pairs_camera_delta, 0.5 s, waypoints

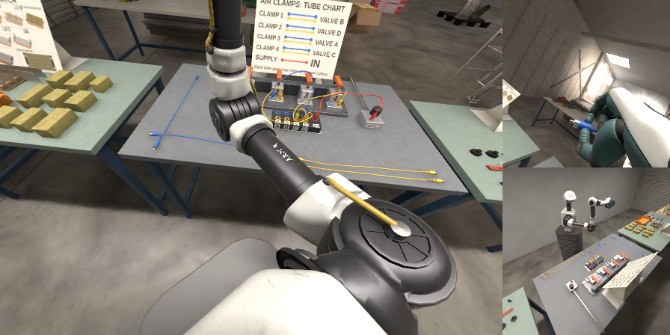R -126 -433 278, -57 -8 82, -24 -94 -26, 2, tips 19 34 106, 18 57 108, 6 45 62, -10 43 56, -22 42 50. Base. Camera 504, 6 -58 -82

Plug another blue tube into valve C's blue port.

position x=+0 y=+0 z=+0 grip=-2 thumb thumb_x=+1 thumb_y=+9 thumb_z=-5 index index_x=+2 index_y=-9 index_z=-5 middle middle_x=+0 middle_y=+0 middle_z=+0 ring ring_x=+0 ring_y=+0 ring_z=+0 little little_x=+0 little_y=+0 little_z=+0 | base forward=+3 left=-1 turn_left=-7.6
